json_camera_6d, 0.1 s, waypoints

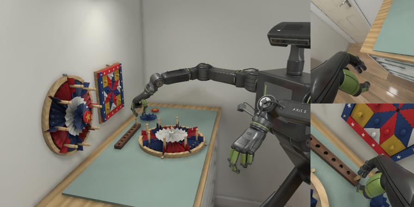R -89 60 1567, 3 95 32, -99 -1 14, 22, tips 15 29 124, 23 66 126, 6 65 125, -10 40 66, -21 39 60. L 288 212 918, 2 95 31, 84 -19 51, 30, tips 15 -24 124, 24 -69 126, 6 -69 125, -10 -40 66, -22 -39 59. Base. Camera 1511, -3 -95 -32
{"right": {"position": [-0.089, 0.060, 1.567], "rotation": [-0.134, 0.317, -0.939, -0.990, -0.011, 0.138], "gripper": 0.022, "thumb": [0.015, 0.029, 0.124], "index": [0.023, 0.066, 0.126], "middle": [0.006, 0.065, 0.125], "ring": [-0.010, 0.040, 0.066], "little": [-0.021, 0.039, 0.060]}, "left": {"position": [0.288, 0.212, 0.918], "rotation": [-0.539, -0.251, 0.804, 0.842, -0.187, 0.506], "gripper": 0.030, "thumb": [0.015, -0.024, 0.124], "index": [0.024, -0.069, 0.126], "middle": [0.006, -0.069, 0.125], "ring": [-0.010, -0.040, 0.066], "little": [-0.022, -0.039, 0.059]}, "base": [0.000, 0.000, 0.000]}

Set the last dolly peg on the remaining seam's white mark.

{"right": {"position": [-0.102, 0.061, 1.577], "rotation": [-0.227, 0.318, -0.920, -0.973, -0.047, 0.224], "gripper": 0.021, "thumb": [0.015, 0.028, 0.124], "index": [0.023, 0.066, 0.126], "middle": [0.006, 0.065, 0.126], "ring": [-0.010, 0.040, 0.066], "little": [-0.022, 0.039, 0.060]}, "left": {"position": [0.288, 0.213, 0.917], "rotation": [-0.551, -0.248, 0.797, 0.835, -0.188, 0.518], "gripper": 0.030, "thumb": [0.015, -0.025, 0.124], "index": [0.024, -0.070, 0.126], "middle": [0.006, -0.069, 0.125], "ring": [-0.010, -0.040, 0.065], "little": [-0.021, -0.039, 0.059]}, "base": [0.000, 0.000, 0.000]}
